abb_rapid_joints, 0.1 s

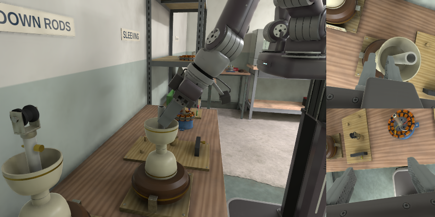R joints -3 -7 38 140 -50 -26 -123, 326 -98 340, 42 36 -84, 5 -93 -37, 94. L joints 50 58 0 92 -105 -27 66, 480 538 252, 57 -1 -82, 6 -100 6, 20. Torso joints 858. Base. Camera 380 1027 431, 20 -93 -29, -98 -22 1
T_ROB_R: MoveAbsJ [-3.3,-7.5,37.6,139.5,-50.1,-25.8,-122.9], vmax, fine, tool0;
T_ROB_R: g_MoveTo 94.0;
T_ROB_L: MoveAbsJ [50.2,57.6,0.0,91.5,-104.5,-27.3,66.2], vmax, fine, tool0;
T_ROB_L: g_MoveTo 20.1;
Set_torso [857.8];
Set_base [0.0,0.0,0.0];

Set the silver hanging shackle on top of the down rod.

T_ROB_R: MoveAbsJ [-3.4,-7.4,37.5,139.5,-50.0,-25.8,-122.8], vmax, fine, tool0;
T_ROB_L: MoveAbsJ [52.8,51.7,3.5,98.2,-98.4,-27.7,56.7], vmax, fine, tool0;
Set_base [-0.2,0.2,0.0];
